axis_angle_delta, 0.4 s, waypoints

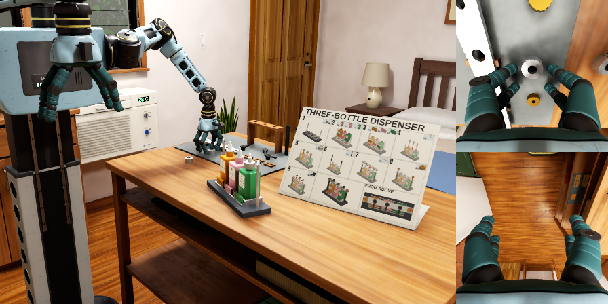R 555 -125 382, 0 0 -100, 0 100 0, 112, tips 19 -66 131, 19 66 131, -19 66 131, -19 -66 131. L 32 618 27, 0 1 -100, 0 -100 -1, 44, tips 18 30 131, 19 -30 131, -19 -29 131, -19 30 131. Base. Camera 1315 -444 548, -70 64 -31, 67 74 1

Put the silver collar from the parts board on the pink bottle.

right position: 0.0 0.0 0.0; rotation: -0.52 0.85 -0.09 0.1
left position: 0.0 -0.1 -0.2; rotation: 0.92 0.38 0.12 0.2; gripper: 3.6; thumb: 0.0 -0.6 0.0; index: 0.0 0.6 0.0; middle: 0.0 0.6 0.0; ring: 0.0 -0.6 0.0
base: 0.0 0.0 0.0
